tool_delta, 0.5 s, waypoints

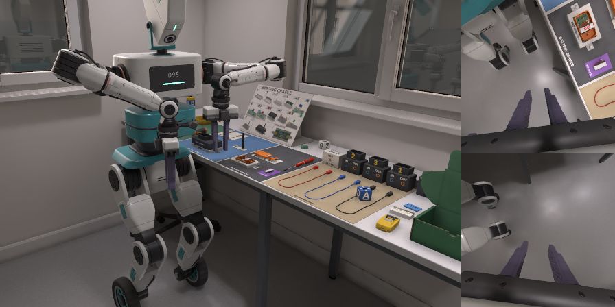R -195 517 1191, 0 100 0, 28 0 -96, 48. L -33 466 1424, 0 100 0, 93 0 37, 31. Base. Camera 614, 1 32 95, 100 -2 0

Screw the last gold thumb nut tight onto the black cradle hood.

R500499499500500500500 L501501501500500500500 B434496571
